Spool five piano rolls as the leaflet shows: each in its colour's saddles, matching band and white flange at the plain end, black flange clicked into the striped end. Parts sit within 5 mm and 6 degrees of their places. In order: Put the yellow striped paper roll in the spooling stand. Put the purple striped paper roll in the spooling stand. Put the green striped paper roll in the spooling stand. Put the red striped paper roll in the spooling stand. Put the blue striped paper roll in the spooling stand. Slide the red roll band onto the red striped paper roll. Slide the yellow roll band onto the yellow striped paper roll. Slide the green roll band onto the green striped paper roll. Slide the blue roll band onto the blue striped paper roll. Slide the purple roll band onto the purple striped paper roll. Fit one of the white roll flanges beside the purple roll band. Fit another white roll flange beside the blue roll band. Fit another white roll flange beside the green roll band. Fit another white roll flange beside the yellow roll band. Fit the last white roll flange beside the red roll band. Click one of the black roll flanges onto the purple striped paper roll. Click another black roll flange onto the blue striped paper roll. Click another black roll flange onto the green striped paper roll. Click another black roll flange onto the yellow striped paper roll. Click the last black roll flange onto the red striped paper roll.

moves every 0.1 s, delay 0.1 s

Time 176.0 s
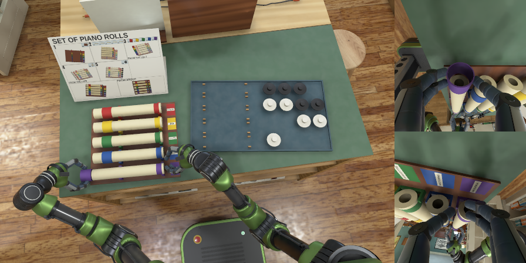C573 R472785307434574493531519407018t500482645i512517647m488517647e569791242 L389785293545588513491489599042t500530645i512470647m488471646e433778232

L506499500500500499500
L505499500500500498500
L504500499500500497500
L503500499500500497500
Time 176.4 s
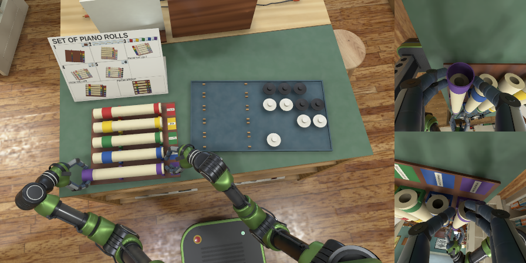C573 R472785307434574493531519407018t500482645i512517647m488517647e569791242 L390785293545589513491490599042t500530645i512470647m488471646e433778232

L502500499500500497500
L502500499501500497500
L502500499501500497500
L502500499501500496500
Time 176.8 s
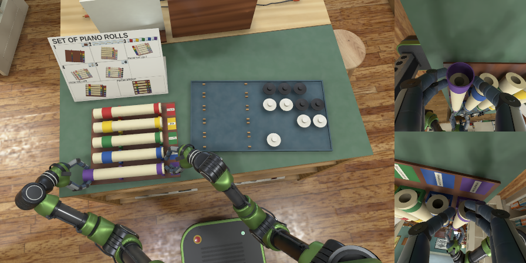C573 R472785307434574493531519407018t500482645i512517647m488517647e569791242 L391785293548587513491490599042t500530645i512470647m488471646e433778231

L503500499500500496500
L503500499500500496500
L503500500500500496500
L503500500501500496500
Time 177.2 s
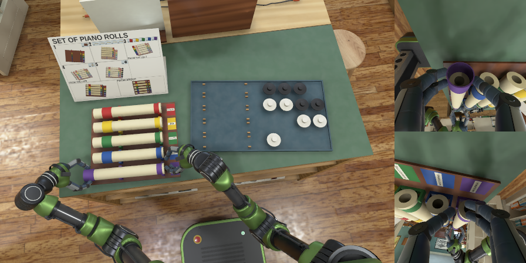C573 R472785307434574493531519407018t500482645i512517647m488517647e569791242 L391786293551585514491490599042t500530645i512470647m488471646e433778231

L503500499501500496500
L503500499501500497500
hold
L502499499500500499500
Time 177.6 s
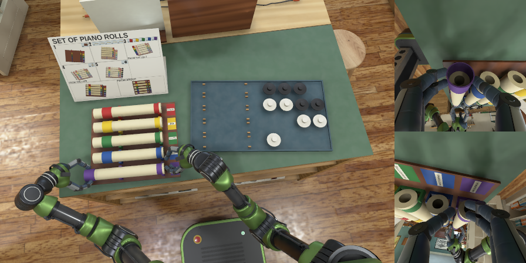C573 R472785307434574493531519407018t500482645i512517647m488517647e569791242 L392786293555582514490489599042t500530645i512470647m488471646e433778231

L501499499
hold
hold
L505499500
L510499500t500490498i500511497
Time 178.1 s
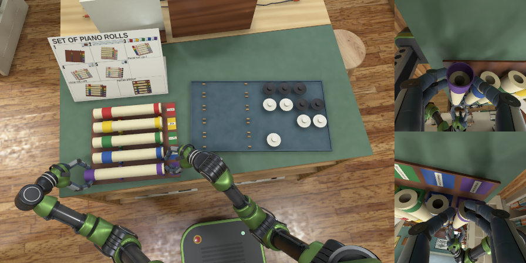C573 R472785307434574493531519407018t500482645i512517647m488517647e569791242 L392786293556582514490490599042t500530645i512470647m488471646e432778231

L512499501
L512499500t500493499i500508498m500505499
L508499500t500498500i500502500m500502500
Lt500501500i500499500m500499500
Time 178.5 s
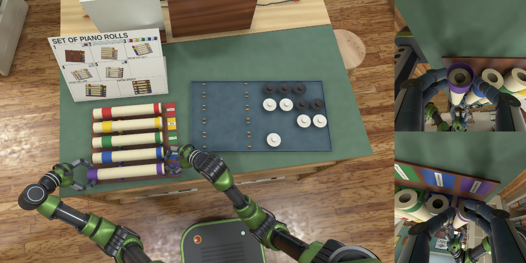C573 R472785307434574493531519407018t500482645i512517647m488517647e569791242 L395786294556582514490490599043t500530645i512470646m488471646e434779231

Lt500502500i500497500m500497500
hold
hold
L502498499500500501500
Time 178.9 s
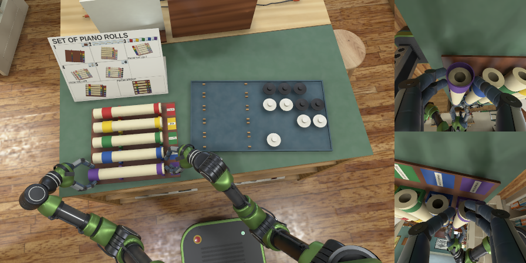C573 R472785307434575493531519407018t500482645i512517647m488517647e569791242 L396786294556582514490490599048t500533646i512467647m488469646e435779231

L503497499499500505500
L505496500497499511500t500501500i500501500m500499500
L507494501494499520500
L510493502492499527500
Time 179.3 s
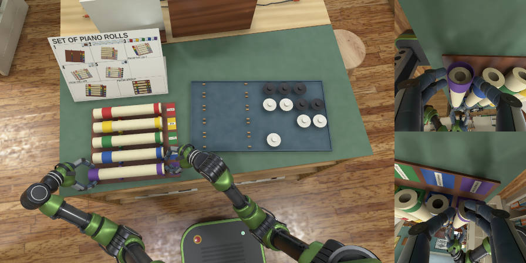C573 R472785307434575493531519407018t500482645i512517647m488517647e569791242 L396786294550586513490491599048t500533646i512467647m488468646e436780231

L511493501491498529500
L510495501491498528500
L508497500493498522500
L506498500495499516500t500496500i500504500m500504500
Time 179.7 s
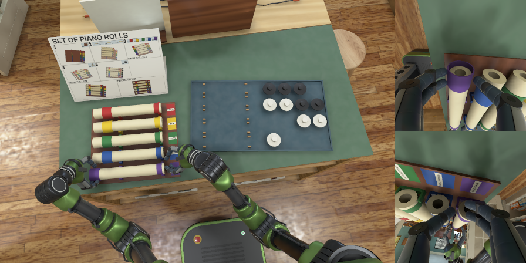C573 R473785307434574493531519407018t500482645i512517647m488517647e569791242 L399785295522598505490497600049t500533646i512467647m488468646e442783233

L504499500497500510500t500497500i500502500m500502500
Lt500493498i500505499m500504499
Lt500499500i500501500m500501500
Lt500496499i500504499m500503500
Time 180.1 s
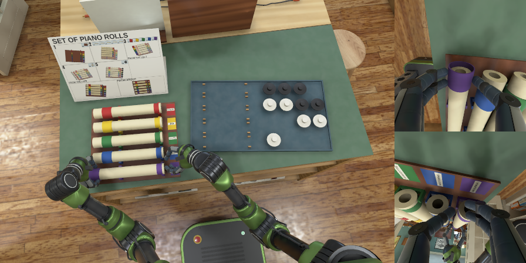C573 R472785307434575493531519407018t500482645i512517647m488517647e568791242 L399785295511599501490500600042t500530645i512470646m488470646e446784234

Lt500494499i500506499m500505499
L502499499t500492498i500507499m500506499
L509499500
L517499501t500492498i500507499m500506499
L525499501
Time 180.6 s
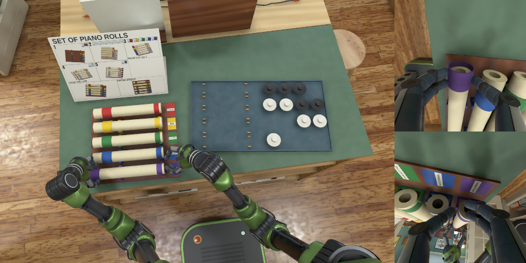C573 R472785307434574493531519407018t500482645i512517647m488517647e568791242 L400785295510599501490500600040t500528645i512471646m488471646e447784234

L529499502m500507499
L527499502t500493499
L522499501
L515499500
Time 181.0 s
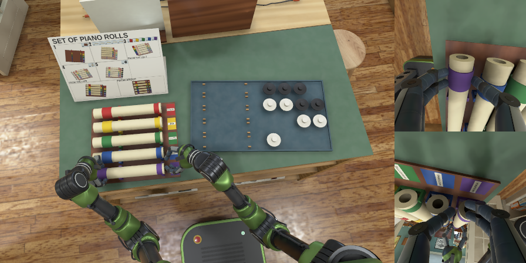C573 R473785307434574493531519407018t500482645i512517647m488517647e568791242 L408785296510599501490500600039t500528645i512471646m488472646e452787233

L508499500
Lt500494499i500505499m500504499
hold
Lt500495499
